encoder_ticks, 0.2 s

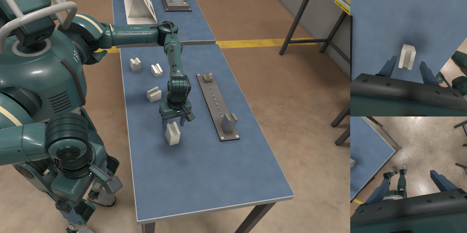R joints -14 130 33 107 -49 91 -146, 373 -302 1249, 0 0 -100, 0 -100 0, 110. L joints 85 40 -90 107 86 -88 16, 438 148 1003, 0 0 -100, -77 -64 0, 62. Torso joints 466. Base. Camera 589 -499 1813, -15 64 -75, 94 32 9
1887,3530,2429,3263,1493,3082,389,110,3017,2508,1029,3261,3021,1044,2233,62,466,0,0,2048

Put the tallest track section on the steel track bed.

1887,3530,2429,3263,1493,3082,389,110,2988,2514,1019,3252,2996,1073,2220,62,466,0,0,2048
